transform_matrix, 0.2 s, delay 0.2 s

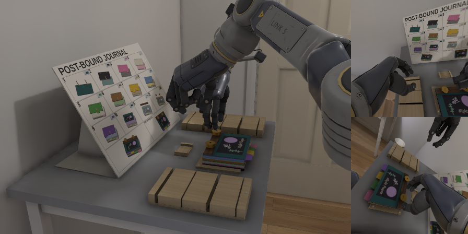R 449 -43 84, 1 0 -100, 20 98 0, 42, tips 15 18 124, 24 75 125, 7 75 126, -10 40 66, -22 39 59. L 462 158 191, 9 -33 -94, -96 -30 1, 26, tips 15 -26 124, 24 -67 125, 6 -68 125, -10 -40 66, -21 -39 59. Base. Camera 281 813 414, 30 -89 -34, -95 -31 -3
right matrix: -0.980 0.197 0.007 0.449 0.197 0.980 -0.001 -0.043 -0.007 0.000 -1.000 0.084; gripper: 0.042; thumb: 0.015 0.018 0.124; index: 0.024 0.075 0.125; middle: 0.007 0.075 0.126; ring: -0.010 0.040 0.066; little: -0.022 0.039 0.059
left matrix: 0.281 -0.955 0.092 0.462 -0.897 -0.295 -0.329 0.158 0.342 0.010 -0.940 0.191; gripper: 0.026; thumb: 0.015 -0.026 0.124; index: 0.024 -0.067 0.125; middle: 0.006 -0.068 0.125; ring: -0.010 -0.040 0.066; little: -0.021 -0.039 0.059
base: 0.000 0.000 0.000

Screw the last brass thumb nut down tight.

right matrix: -0.941 -0.339 -0.001 0.448 -0.339 0.941 0.000 -0.043 0.001 0.001 -1.000 0.081; thumb: 0.015 0.019 0.124; ring: -0.010 0.040 0.065; little: -0.021 0.038 0.059
left matrix: 0.281 -0.955 0.093 0.462 -0.897 -0.295 -0.329 0.158 0.342 0.009 -0.940 0.192; index: 0.024 -0.068 0.125
